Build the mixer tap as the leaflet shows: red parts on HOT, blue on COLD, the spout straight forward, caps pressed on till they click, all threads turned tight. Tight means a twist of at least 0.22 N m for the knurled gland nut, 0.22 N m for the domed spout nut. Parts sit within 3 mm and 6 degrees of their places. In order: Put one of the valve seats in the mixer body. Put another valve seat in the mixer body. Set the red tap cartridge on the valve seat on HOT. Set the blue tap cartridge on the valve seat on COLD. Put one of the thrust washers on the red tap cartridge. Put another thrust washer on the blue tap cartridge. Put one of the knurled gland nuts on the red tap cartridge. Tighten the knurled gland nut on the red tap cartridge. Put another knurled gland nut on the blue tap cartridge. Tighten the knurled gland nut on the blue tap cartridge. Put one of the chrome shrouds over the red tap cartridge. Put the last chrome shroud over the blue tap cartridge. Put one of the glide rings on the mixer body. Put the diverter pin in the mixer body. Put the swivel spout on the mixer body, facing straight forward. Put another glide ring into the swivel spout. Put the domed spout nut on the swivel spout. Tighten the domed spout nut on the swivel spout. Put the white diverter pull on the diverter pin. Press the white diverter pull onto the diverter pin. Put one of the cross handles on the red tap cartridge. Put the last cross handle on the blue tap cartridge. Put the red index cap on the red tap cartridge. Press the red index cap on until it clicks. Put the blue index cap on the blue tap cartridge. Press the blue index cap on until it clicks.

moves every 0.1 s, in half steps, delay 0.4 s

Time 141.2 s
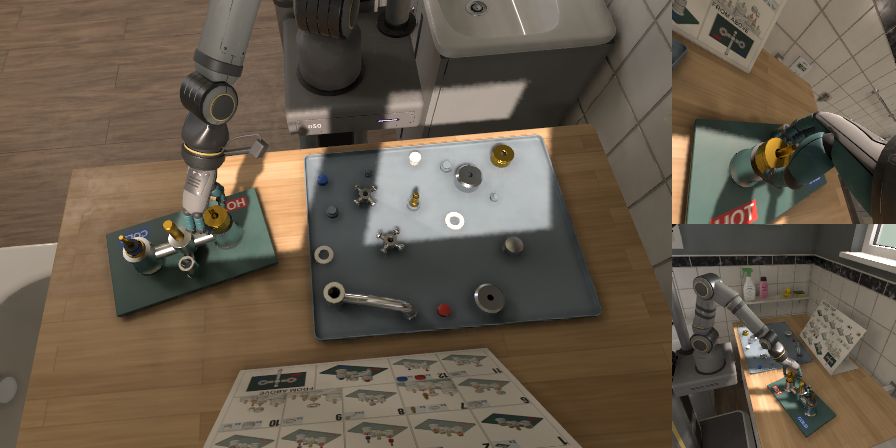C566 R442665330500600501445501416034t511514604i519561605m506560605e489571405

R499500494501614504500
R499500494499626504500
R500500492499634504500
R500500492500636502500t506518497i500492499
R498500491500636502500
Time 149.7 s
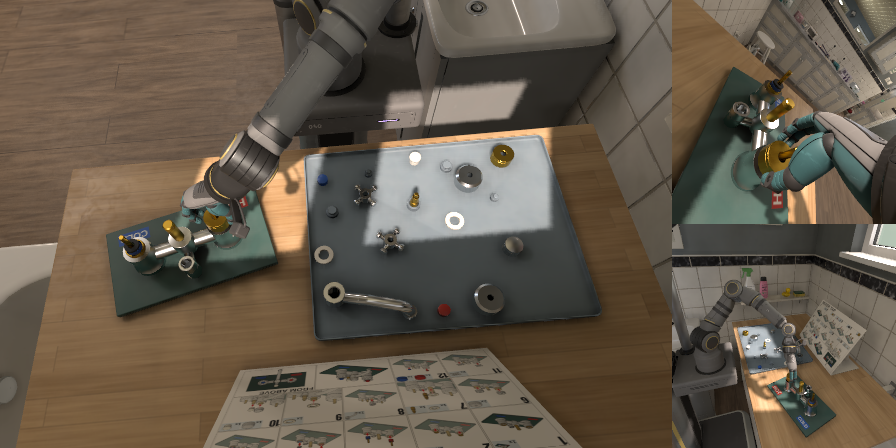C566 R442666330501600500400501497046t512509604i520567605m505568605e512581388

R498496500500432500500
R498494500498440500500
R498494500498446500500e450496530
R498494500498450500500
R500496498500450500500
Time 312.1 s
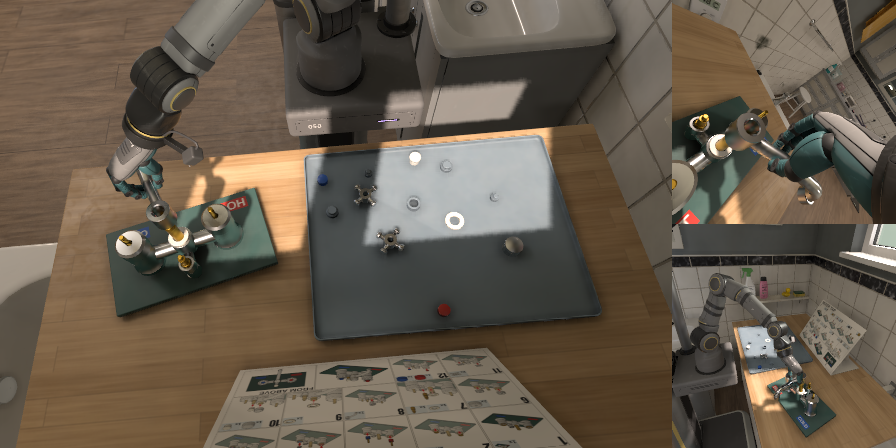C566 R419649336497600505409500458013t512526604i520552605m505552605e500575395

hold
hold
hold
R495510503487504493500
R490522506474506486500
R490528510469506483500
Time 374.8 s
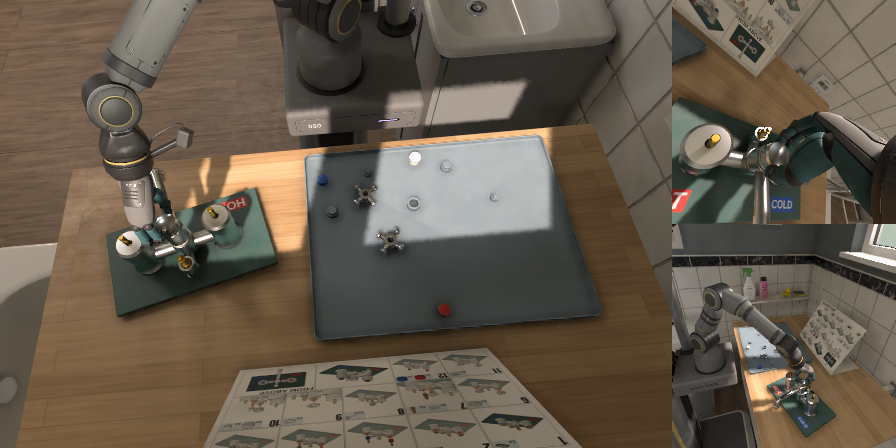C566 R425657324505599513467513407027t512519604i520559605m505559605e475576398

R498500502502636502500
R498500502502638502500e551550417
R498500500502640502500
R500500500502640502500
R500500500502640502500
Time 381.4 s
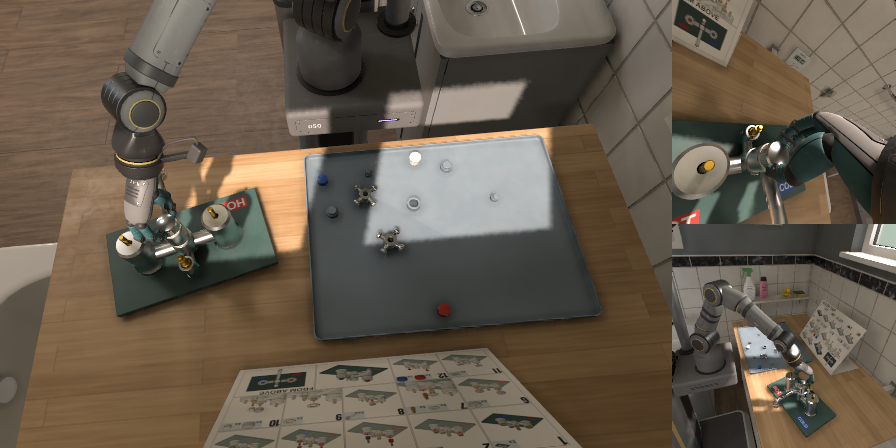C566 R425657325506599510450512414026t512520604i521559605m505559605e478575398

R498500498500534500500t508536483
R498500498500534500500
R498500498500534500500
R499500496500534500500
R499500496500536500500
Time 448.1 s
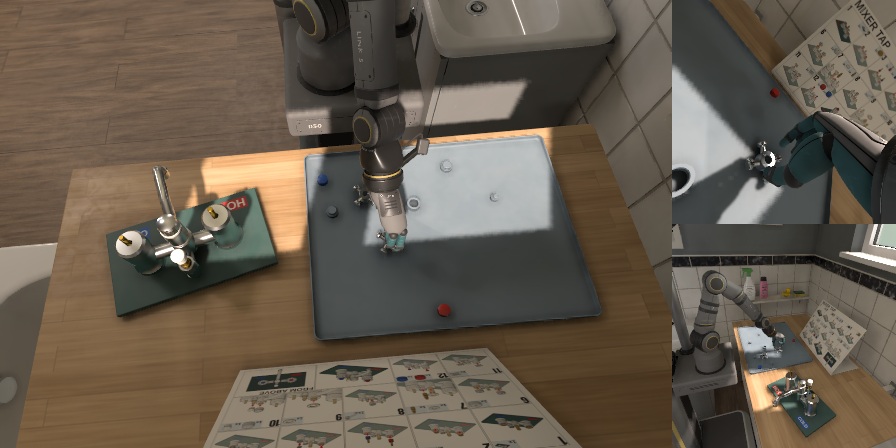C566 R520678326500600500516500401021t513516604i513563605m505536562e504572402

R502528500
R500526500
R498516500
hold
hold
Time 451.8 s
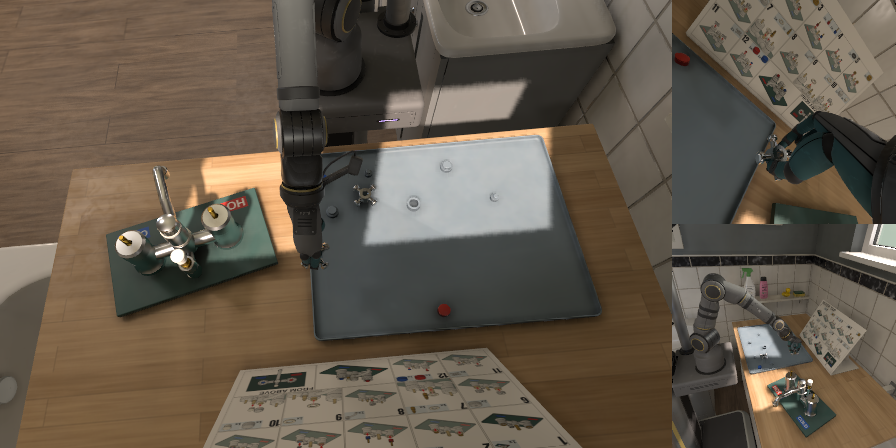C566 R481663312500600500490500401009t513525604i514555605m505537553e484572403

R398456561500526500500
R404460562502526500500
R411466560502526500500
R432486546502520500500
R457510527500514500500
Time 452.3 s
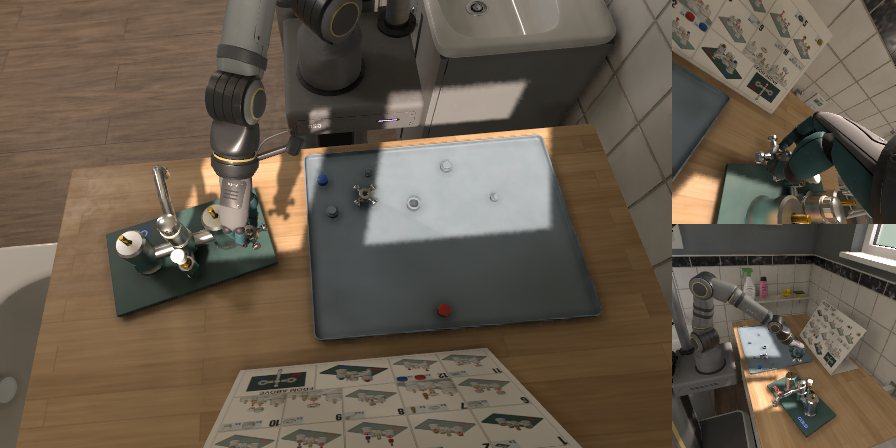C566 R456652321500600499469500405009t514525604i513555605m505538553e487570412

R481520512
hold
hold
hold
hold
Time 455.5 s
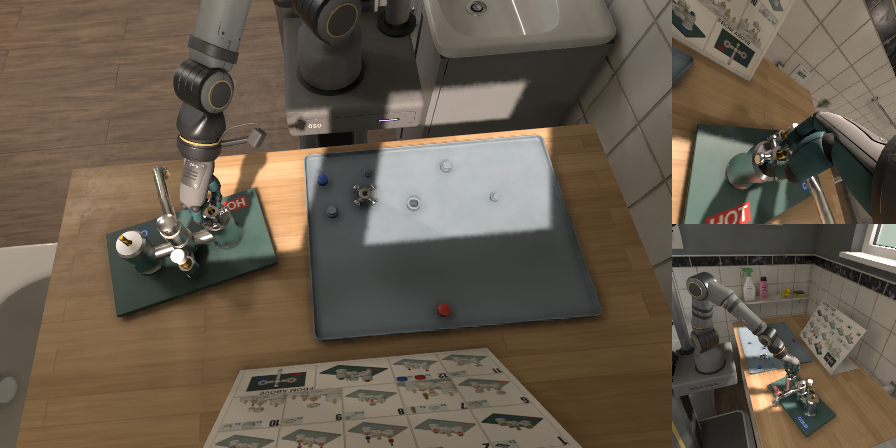C566 R442660330500600500456500410009t513524604i513555605m505538553e484570412

hold
Rt501509498i502491498
Rt500502500i500498500
Rt500499500i500501500
Rt500499500i500501500
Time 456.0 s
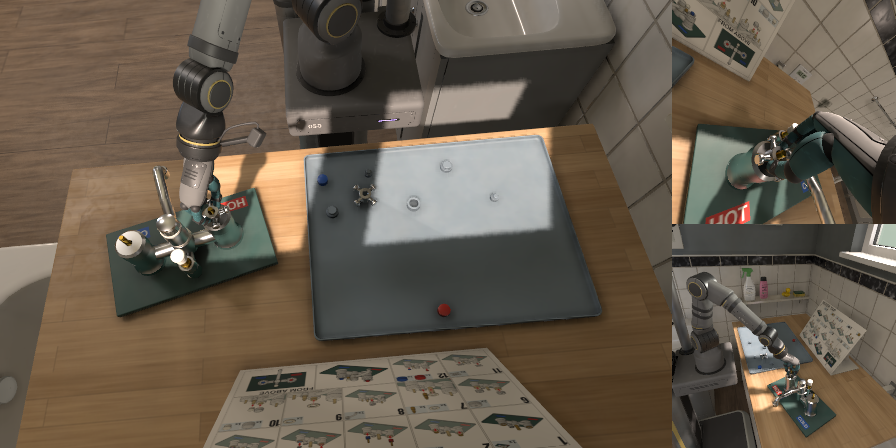C566 R442660330500600500456500410010t513524604i513555605m505538553e484570412

Rt500498500i500502500
Rt500498500i500502500
Rt500493500i500506500m500499503
Rt500494500i500505500m500499506
Rm500498506
R500498500m500499506
R500482498500494500500m500500504
R507464495500488500500
R531460482500470500500
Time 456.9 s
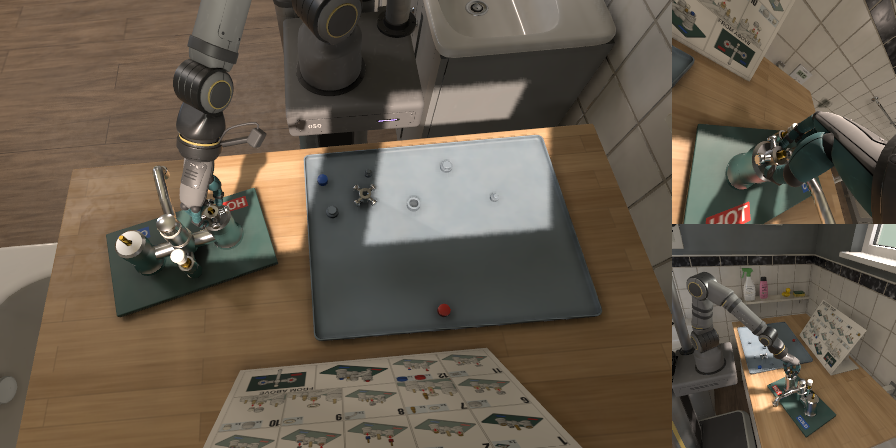C566 R442660330500600500456500410020t512517605i513562605m505537557e484570412

R556472470500454500500m500500501
R575498459500440500500
R582518457500436500500
R585532462500436500500
R589536469500436500500
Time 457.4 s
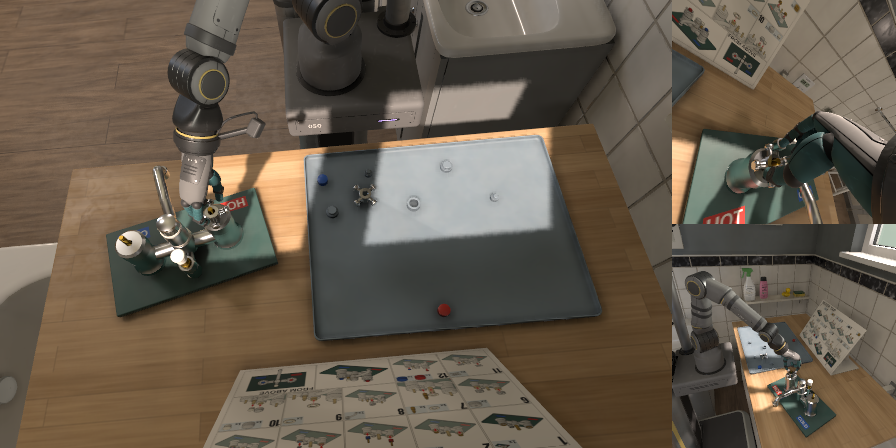C566 R447654328500600500471500404021t512516605i513563605m505536562e486569413

R591538486500436500500
R592536502498436500500
R589534522498436498500
R586530538500436498500
R579528551500436498500
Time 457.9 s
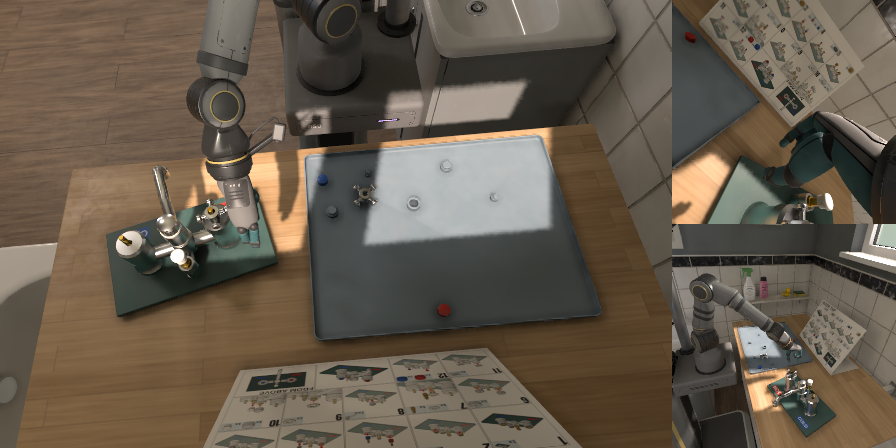C566 R466660320499600500520500402021t512516605i513563605m505536562e480571408

R575526560500436500500
R573524566500436500500e494500507
R573524566500436500500
R573524568502436498500
R571524565502438498500
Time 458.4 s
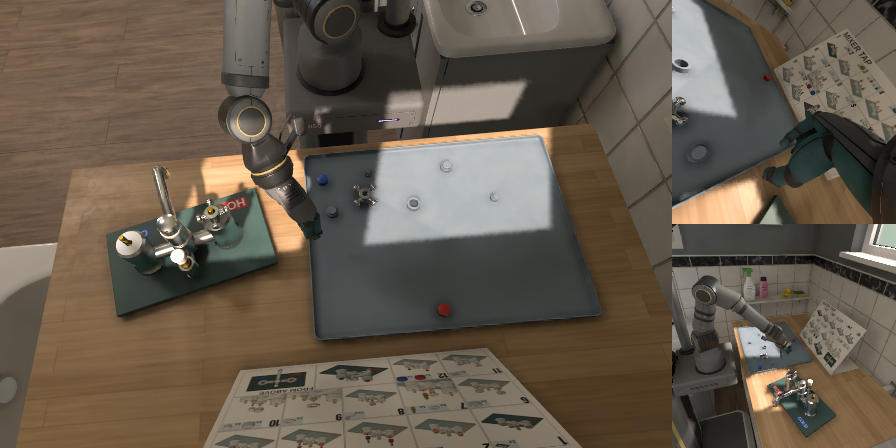C566 R485667329500600500564500423021t512516605i513563605m505536562e477572408

R569522565502438500500
R566522562500442500500
R549528546500452500500
R531530527500468498500
R514522511502482498500
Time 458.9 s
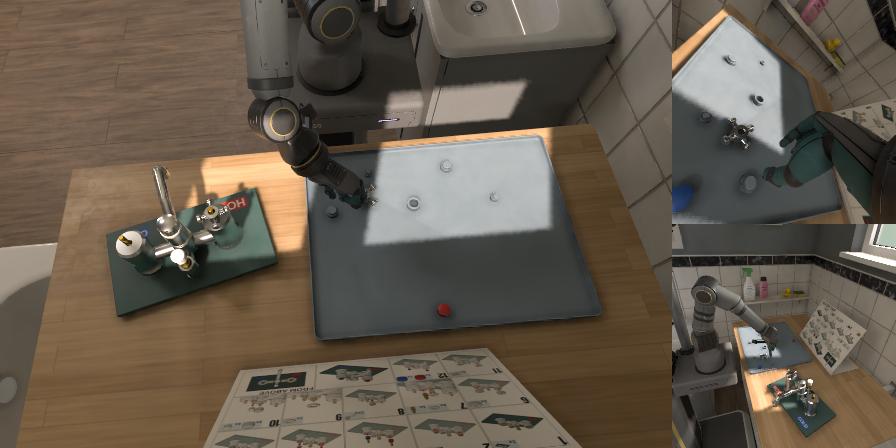C566 R502673344500600500593500463021t512516605i513563605m505536562e476572407

hold
hold
hold
hold
hold
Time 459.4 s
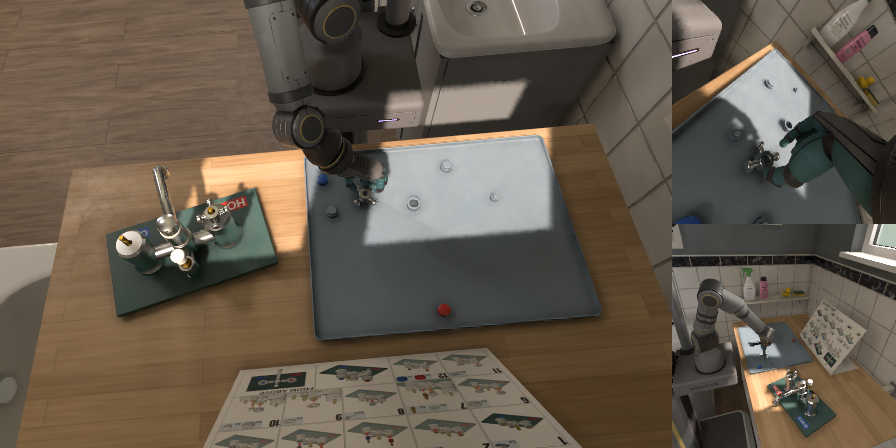C566 R509678350500600500599500486021t512516605i513563605m505536562e473574404

hold
R498500498
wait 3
R498504500500486500500
R498508500500474500500
R498514500500474500500
R498520500500482500500
R500528500
R500530500
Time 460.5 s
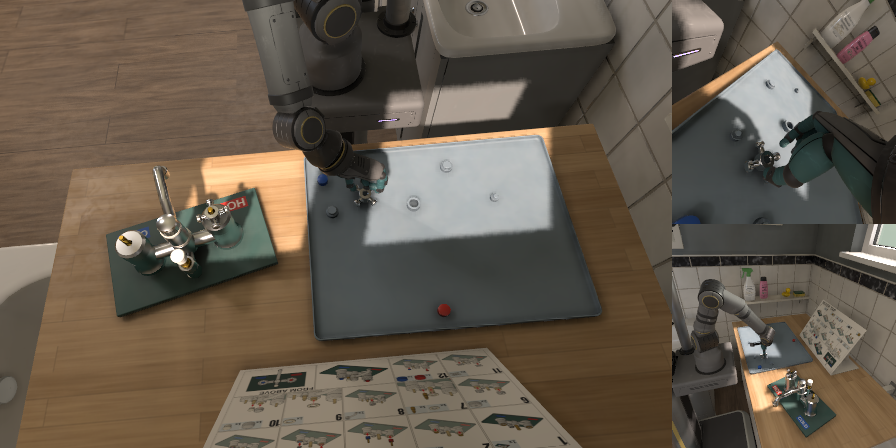C566 R509678350500600500600500491021t512516605i513563605m505536562e471576402

R500522500
hold
hold
Rt500504500i500497500
Rt500506500i500495500
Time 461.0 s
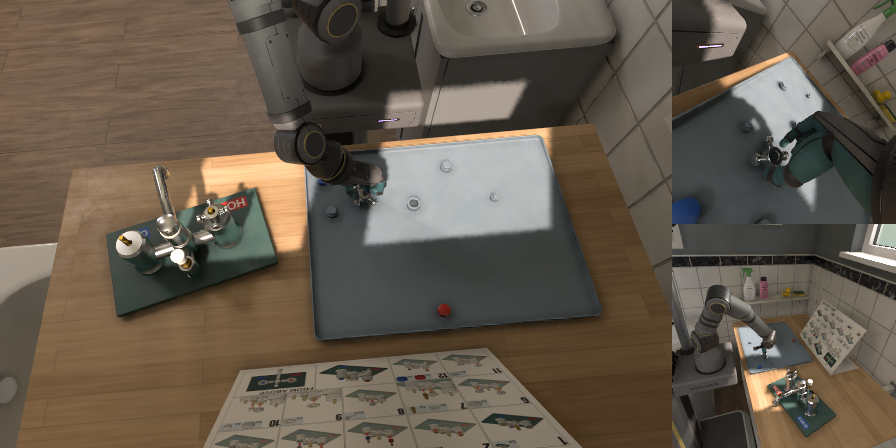C566 R509683350500600500600500501021t512516605i513563605m505536562e467579397

hold
Rt500505500i500495500
Rt500505500i500495500
Rt500505500i500495500
Rt500501500i500499500
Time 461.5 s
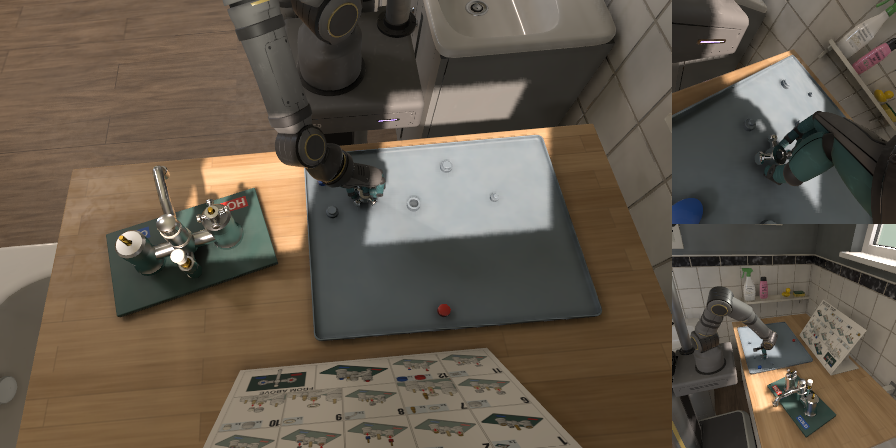C566 R509684350500600500600500501015t512520605i513559605m505536562e467579397

Rt501506498i501494498
Rt501512496i502488496m500500498
Rt502517495i503484495m500500497
Ri502485495
Ri502485495m500500497
Rm500500497
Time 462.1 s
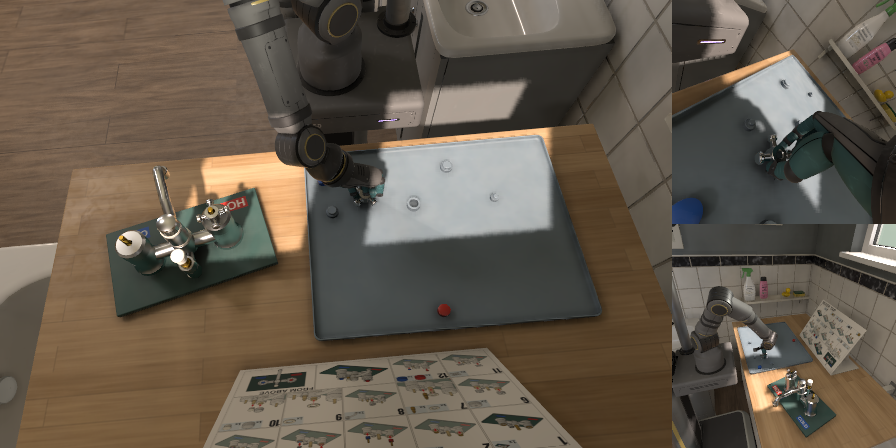C566 R509684350500600500600500501010t513524604i513555605m505536562e467579397

hold
Rm500500497
hold
R498496500
R498478500500504500500m500500498
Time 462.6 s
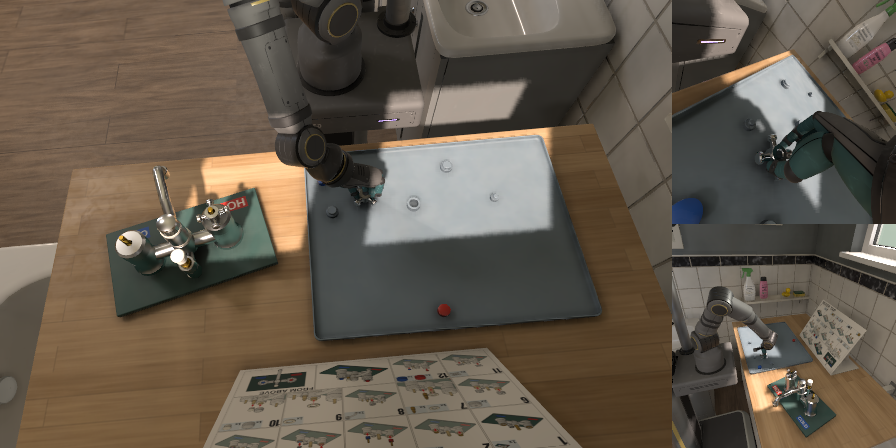C566 R509684350500600500600500501009t513524604i513555605m505536556e467579397

R497456497500510500500
R487430495500524500500
R469414491500536500500
R442418483500546500500m500501499
R420430474500550500500
R403446468500554500500
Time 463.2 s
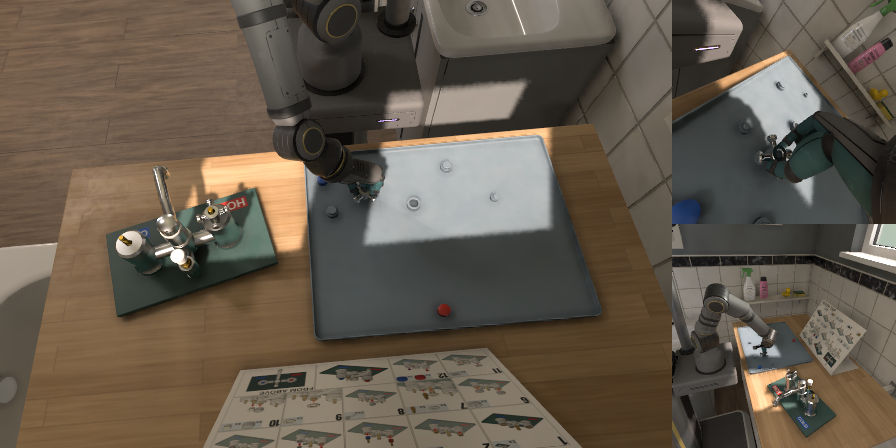C566 R508678350500600500600500495009t513524604i513555605m505537554e471575402

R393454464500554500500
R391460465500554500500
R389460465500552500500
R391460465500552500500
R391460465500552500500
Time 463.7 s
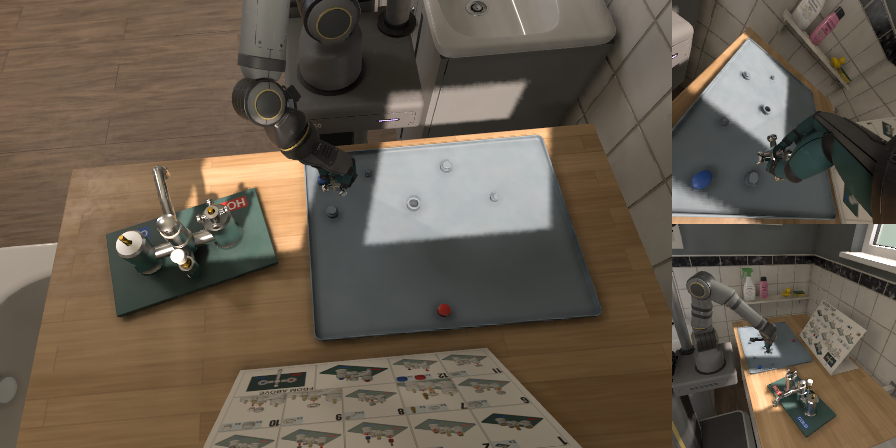C566 R491663344500600500591500458009t513524605i513555605m505537553e486570413

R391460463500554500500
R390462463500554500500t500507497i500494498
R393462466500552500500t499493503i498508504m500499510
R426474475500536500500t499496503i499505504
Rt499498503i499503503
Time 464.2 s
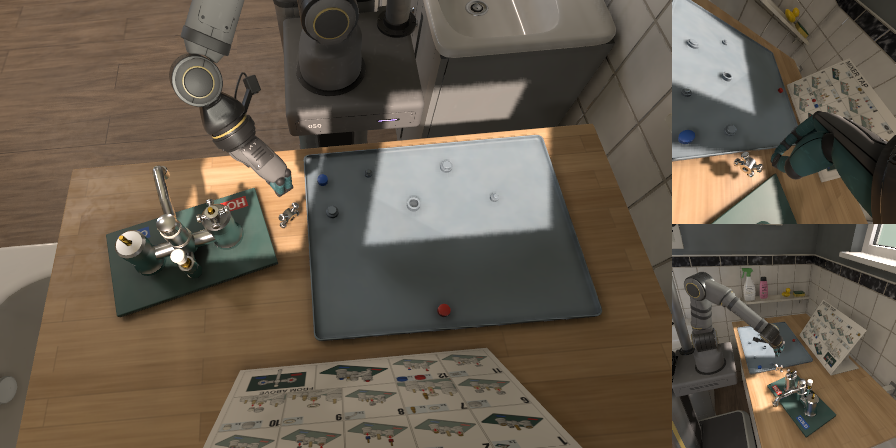C566 R466654337500600500566500425000t514535602i515544602m505537553e482570414

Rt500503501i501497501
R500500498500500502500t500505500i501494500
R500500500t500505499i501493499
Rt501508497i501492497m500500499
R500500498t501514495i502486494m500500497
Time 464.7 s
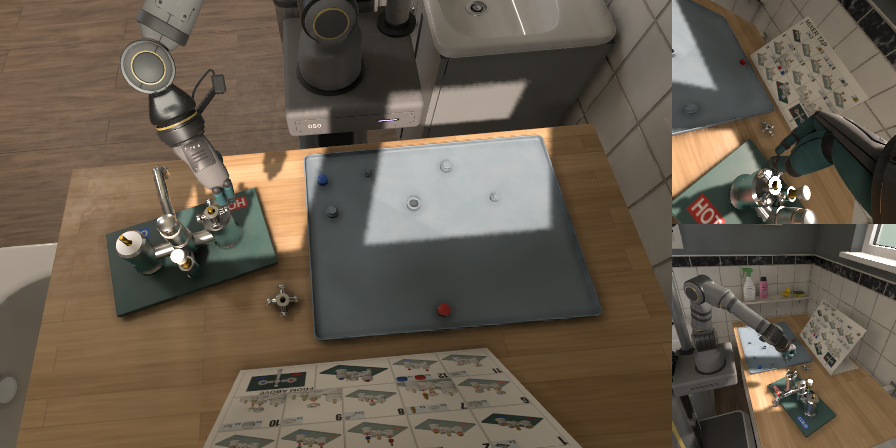C566 R452649332501600500546500411000t513532605i513549606m505536562e478571413

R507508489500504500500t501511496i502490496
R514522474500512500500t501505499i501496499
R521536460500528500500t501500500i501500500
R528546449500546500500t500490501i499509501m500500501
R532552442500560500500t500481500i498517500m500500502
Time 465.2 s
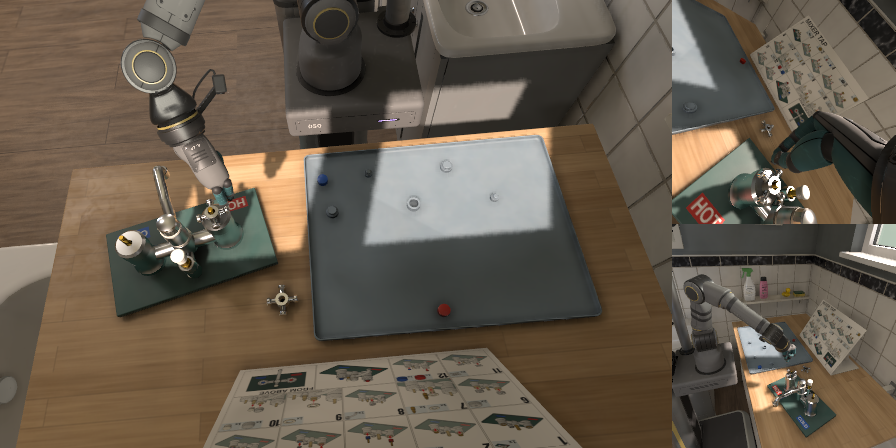C566 R452649332500600500546500411000t512536604i514544605m505537560e478571413

R532554440500564500500t500481500i498517500m500500503
R532550442500564500500
R529546445500558502500
R528542449498554502500
R527540453498550502500
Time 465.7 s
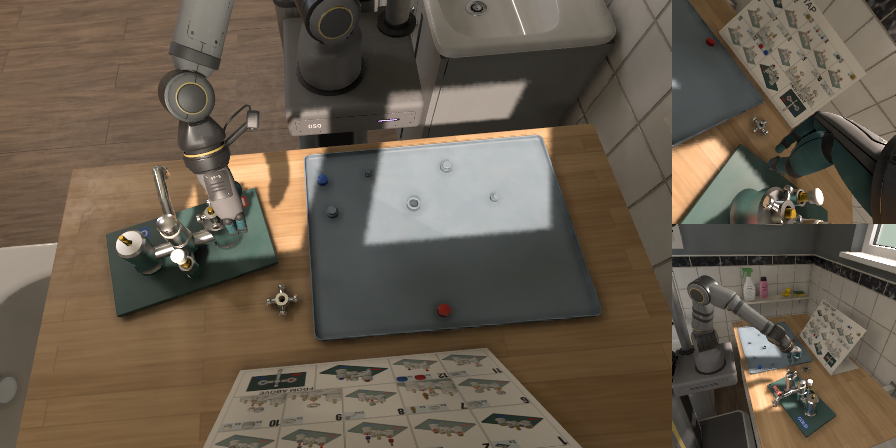C566 R458659321501600501513501401013t513522605i513558606m506536562e476572409

R527538455498548502500i500500499e563514438
R525538454498550502500e579522434
R526542450500556502500t500501500e597536426
R526542447499556504500
R524536450499548504500
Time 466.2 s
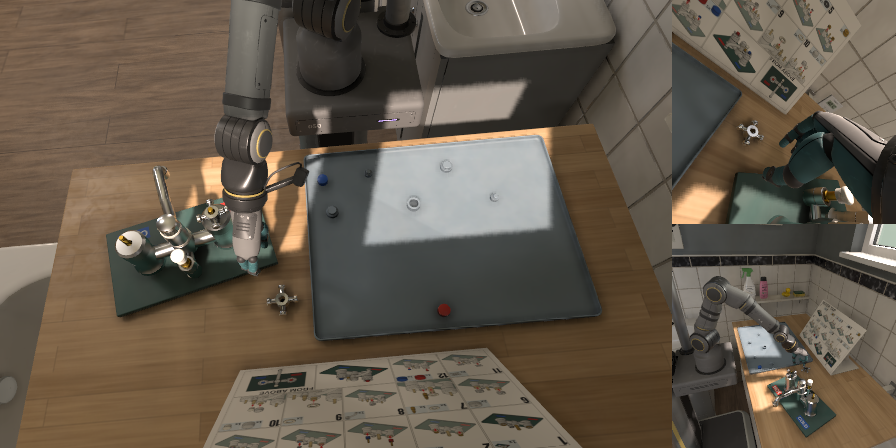C566 R464669310501600501472501404022t513515605i513563606m506536563e484574396

R517526461497534503500
R509514477
hold
R500500498500502502500
hold
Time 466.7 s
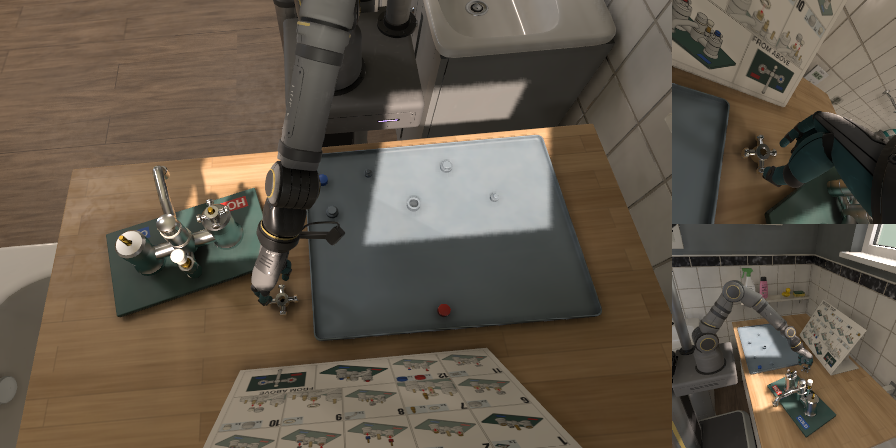C566 R470678300501600501439501421021t513516605i513563605m506536563e502583381

hold
hold
hold
hold
R498500502
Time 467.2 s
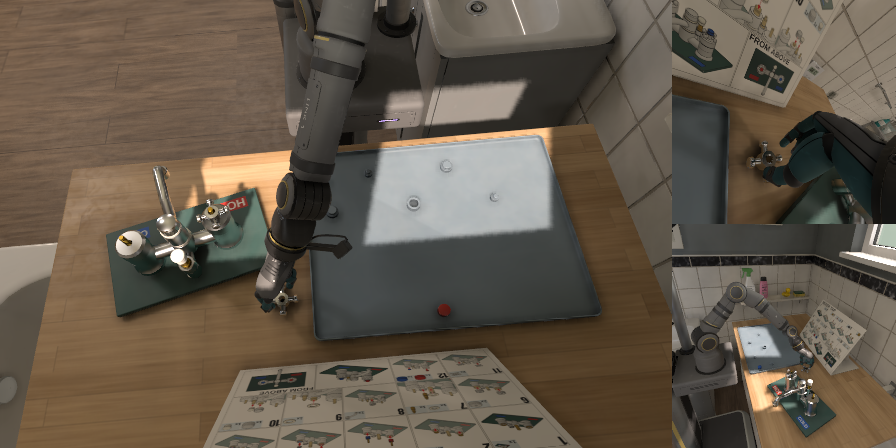C566 R470679299500600500436500423021t513516605i513563605m506536563e505585380

hold
R498500502
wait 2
R498512498500502500500
R497526497500504500500
R497534497500504500500
R498534500
R498524500
hold
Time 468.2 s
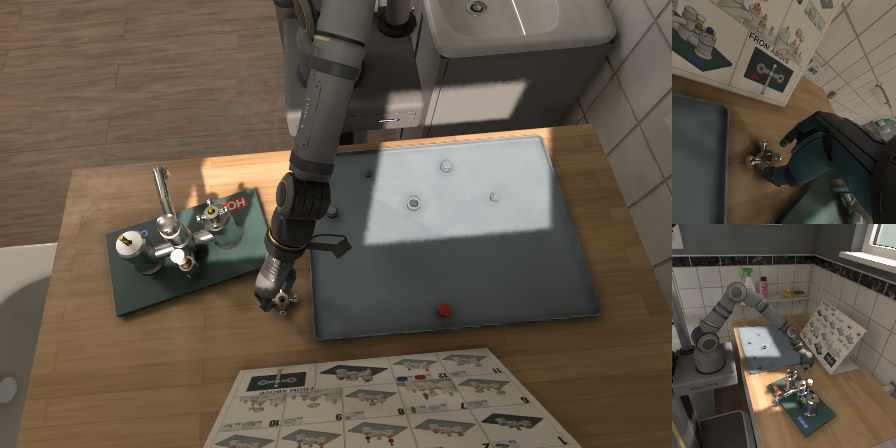C566 R470680299500600500436500423021t513516605i513563605m506536563e506586379

hold
Rt500503500i500498500
Rt500505500i500496500
Rt500505500
Rt500505500i500496500
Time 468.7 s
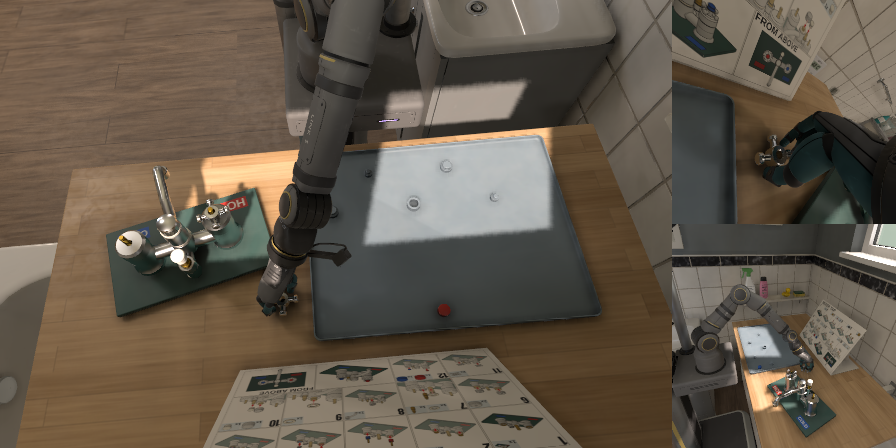C566 R470686299500600500435500424021t513516605i513563605m506536563e507589377

Rt500505500i500496500
Rt500505500i500496500
Rt500505500i500496500
Rt500502499i500498500
Rt500508497i501492498m500500498
Rt501514495i502487496m500500497
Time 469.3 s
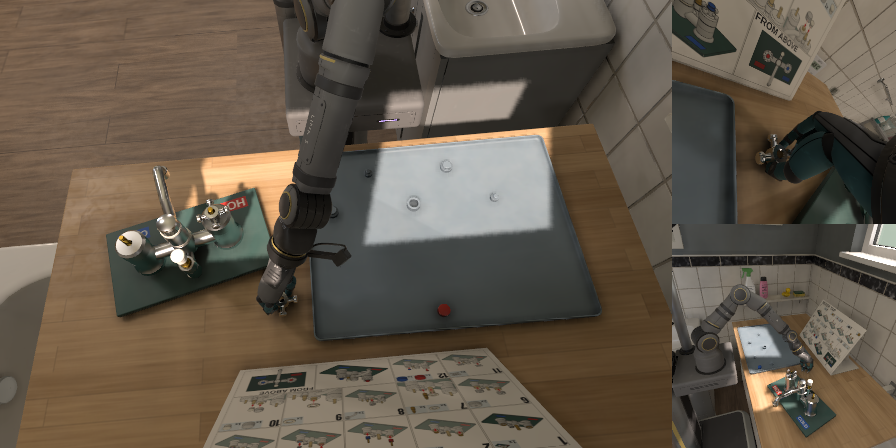C566 R470685299500600500435500424010t513524605i513557605m506536563e507589377

Rt501516495i502485495
Ri502485495m500500497
Rm500500497
hold
Rm500500497
hold
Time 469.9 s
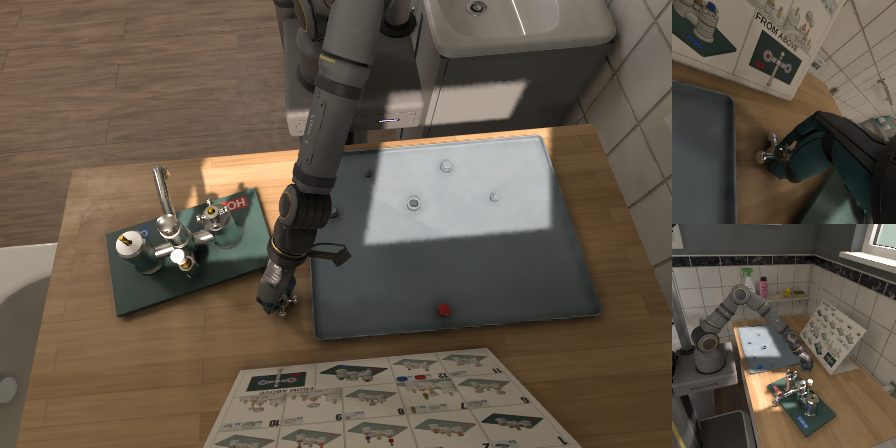C566 R470686299500600500435500424008t513525604i512556605m506537560e507589377

hold
Rm500500498
R500498500
hold
Rm500501498
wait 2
R498480500
R493458503
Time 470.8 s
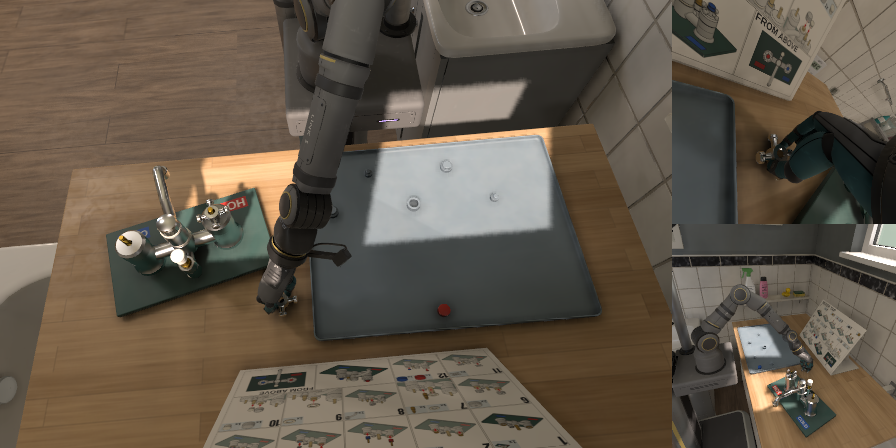C566 R470685299500600500435500424009t513525604i512556605m506537553e507588377

R476432507500496500500
R456418513500494500500
R432416519500490500500
R414424528500490498500
R403430531500490498500
R399432530500490500500
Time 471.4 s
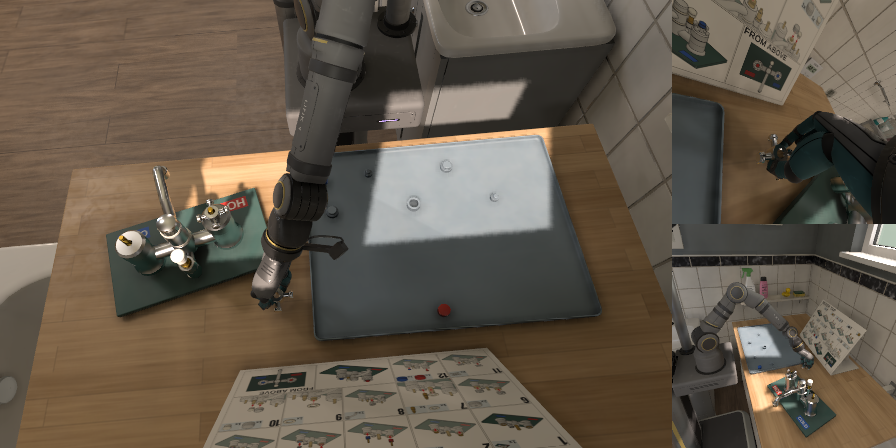C566 R466676300500600500436500423009t513525604i512556605m506538553e502583382

R399432530500490500500
R397432530500490500500
R397432530500490500500
R399434530500490500500
R399432530500490500500
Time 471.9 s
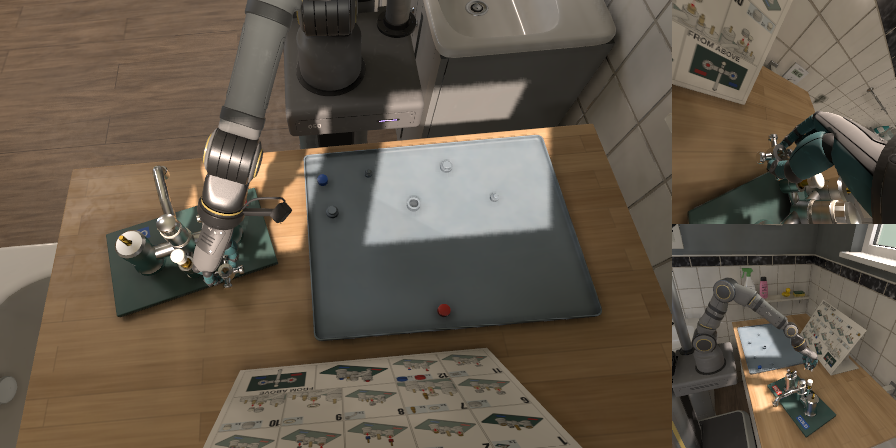C566 R446660306500600500442500418009t513525604i512556605m506538553e487576392

R398434532500490500500
R394442532500490500500
R399460530500490500500
R421504523500490500500
R449550515500490500500
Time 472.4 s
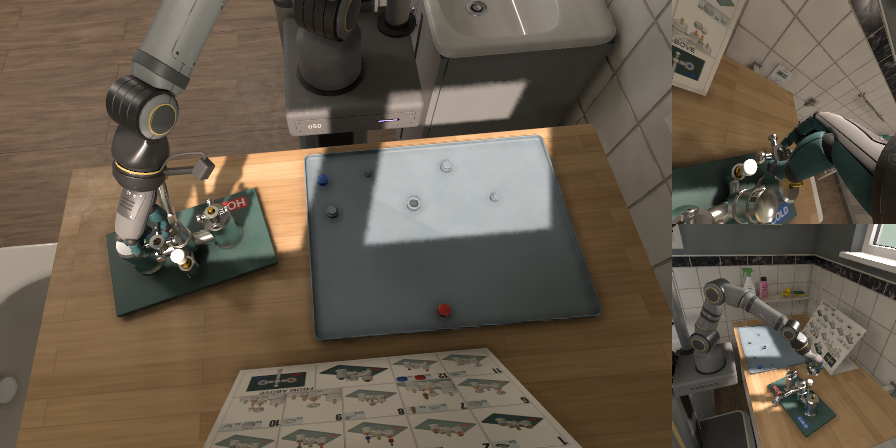C566 R423644314500600500449500414009t513525604i513555605m506538553e478575398

R476566507
R491558502500496500500
R498534500
hold
hold
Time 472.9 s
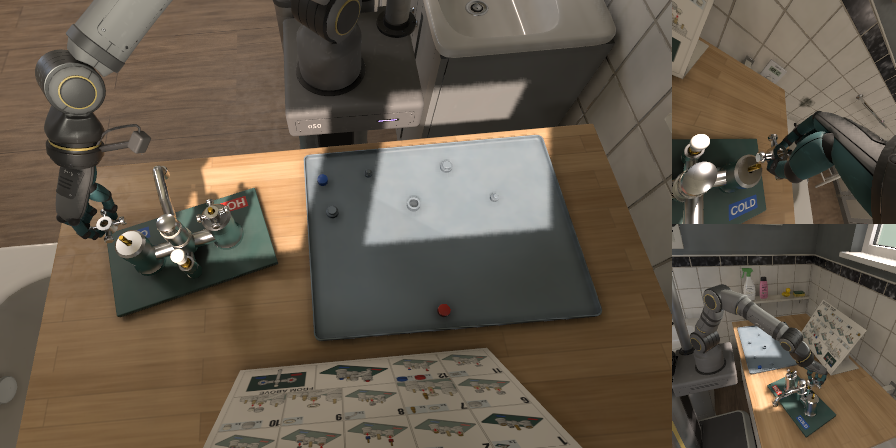C566 R407647318501600500455500411009t513525604i512556605m506538553e469578397

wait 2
R500502500
R500504500
R500508500
R500510500
R500512500
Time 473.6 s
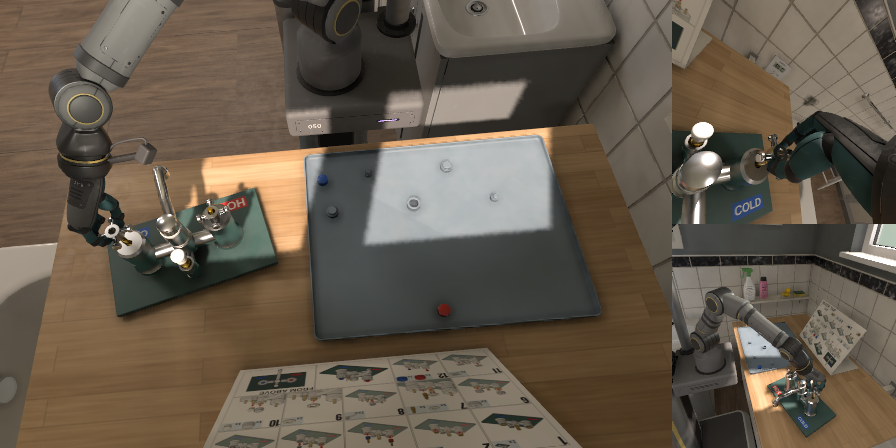C566 R407651318501600500456500410009t513525604i512555605m506538553e467579397

R500512500
R500512500
R500512500
R502512498
R502512498
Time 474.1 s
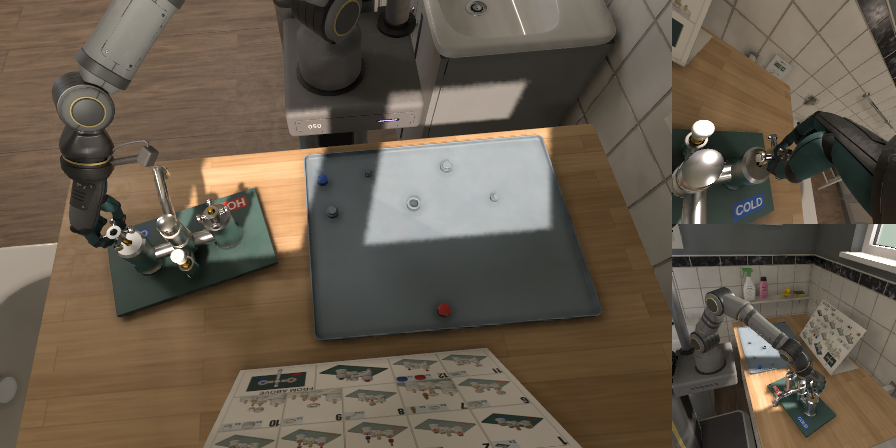C566 R407653319500600500456500410009t513525604i512556605m506538553e467580396

R500510498
R500510500
R500510500
R500512500
R500512500
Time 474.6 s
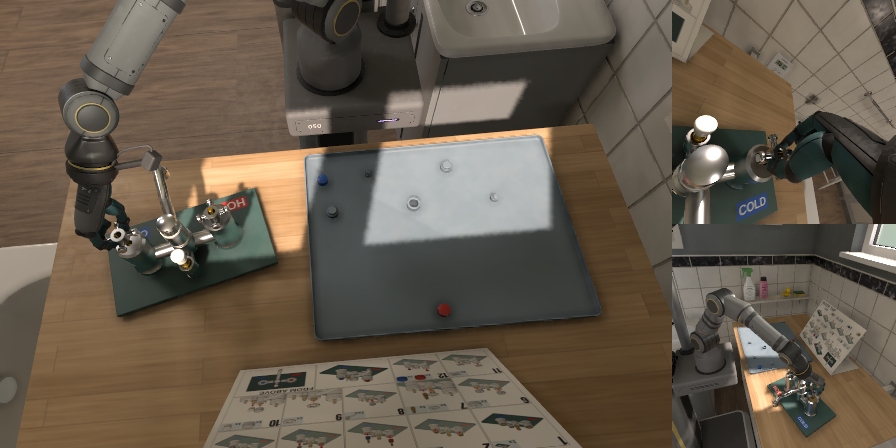C566 R407656319501600500456500410009t513525604i512555605m506538553e466580396

R500512500
R500510500
R500508500
R500506500
R500504498
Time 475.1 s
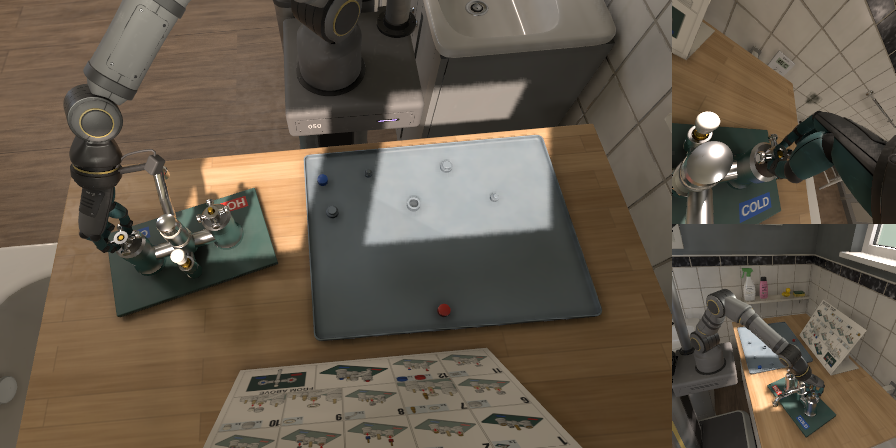C566 R407659319500600500456500410009t513525604i512556605m506538553e465581395

R500504498
R500504498
R500506500
R500508500
R500508500
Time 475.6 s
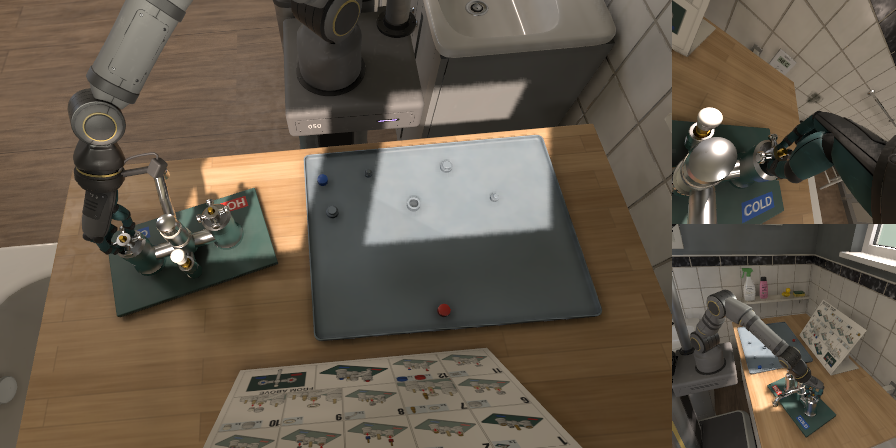C566 R407661319501600500456500410009t513525604i513555605m506538553e465581395

R500498500
hold
hold
hold
hold
